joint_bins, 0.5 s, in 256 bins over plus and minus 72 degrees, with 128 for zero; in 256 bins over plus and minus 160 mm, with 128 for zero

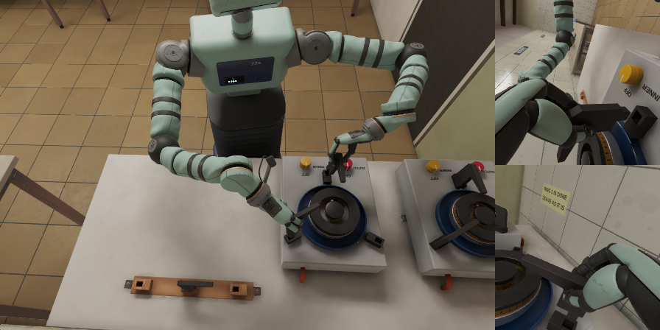R joints 82 27 -38 79 74 -66 62, 655 73 974, 3 54 -84, 91 33 24, 7, tips 13 30 104, 18 49 105, 4 50 105. L joints 49 87 -25 113 146 -59 -64, 500 226 972, 45 -30 -84, 17 95 -25, 7, tips 13 -28 104, 18 -47 105, 4 -48 105. Torso joints 156. Base. Camera 897 -57 1673, -52 3 -85, 12 99 -4

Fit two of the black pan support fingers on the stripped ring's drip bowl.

129 127 128 128 127 128 129 0 129 128 128 128 128 128 128 128 128 126 129 129 128 130 128 126 0 128 128 128 128 128 128 128 128 128 128 128 127 128
